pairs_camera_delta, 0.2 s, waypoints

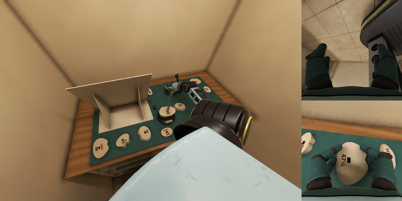R 165 -120 835, -35 -15 93, 90 -34 28, 39, tips 19 -29 130, 19 26 130, -19 46 131, -19 -46 131. L -110 909 514, 39 73 56, 8 -64 77, 112, tips 19 66 131, 19 -66 131, -19 -66 131, -19 66 131. Base. Head -46 50. Camera 1479, 0 -64 -77

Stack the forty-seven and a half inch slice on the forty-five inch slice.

R: position x=+0 y=-4 z=-6 rotation rx=+0.0 ry=-0.2 rz=-0.2 grip=-1 thumb thumb_x=+0 thumb_y=+0 thumb_z=+0 middle middle_x=+0 middle_y=-13 middle_z=+0 ring ring_x=+0 ring_y=+13 ring_z=+0 | L: position x=+0 y=+0 z=+0 | base forward=+0 left=+0 turn_left=+0.0
